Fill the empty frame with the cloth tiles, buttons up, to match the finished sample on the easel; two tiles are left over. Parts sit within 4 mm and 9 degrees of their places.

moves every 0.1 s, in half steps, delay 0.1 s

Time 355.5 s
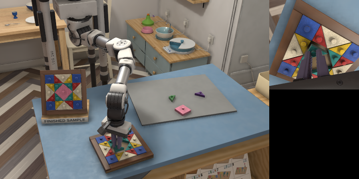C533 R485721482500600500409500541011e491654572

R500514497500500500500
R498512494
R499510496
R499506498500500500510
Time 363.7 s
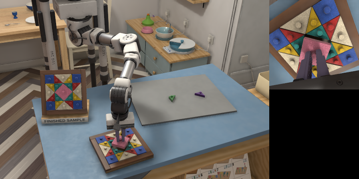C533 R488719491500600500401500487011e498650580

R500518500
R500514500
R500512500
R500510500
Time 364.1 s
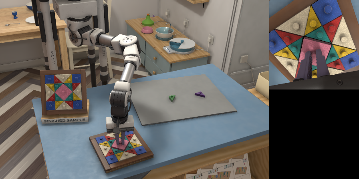C533 R488723491500600500401500487011e498652579

R500508500500500500510
R500504500500500500509
hold
hold
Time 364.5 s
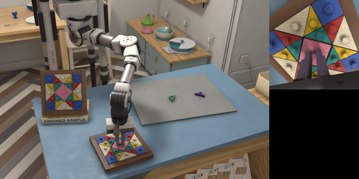C533 R488724491500600500401500487011e498652579

hold
hold
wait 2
R500480500
R499456498
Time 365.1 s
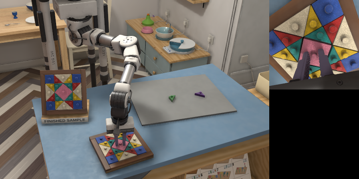C533 R488724491500600501401500487020e498652579

R493430495
R488416492500500500540
R484420490
R484434490
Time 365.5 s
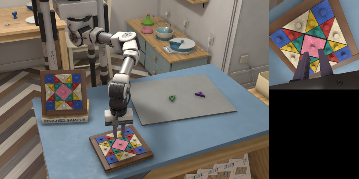C533 R487711490500600500401500487020e497646579

R486452493
R492470496
R496486498
hold
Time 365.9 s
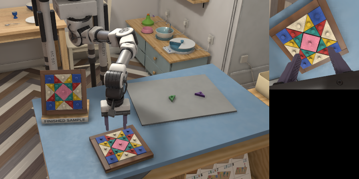C533 R484699488500600500401500487060e494641578

hold
hold
hold
hold
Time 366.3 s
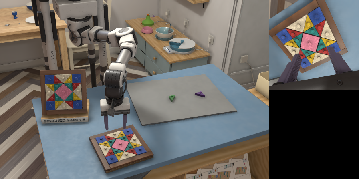C533 R484699488500600501401500487060e494641578

hold
hold
hold
hold
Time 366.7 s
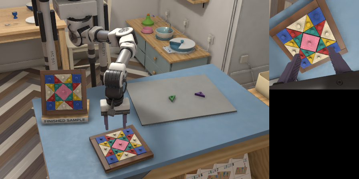C533 R484699488500600501401500487060e494641578

done
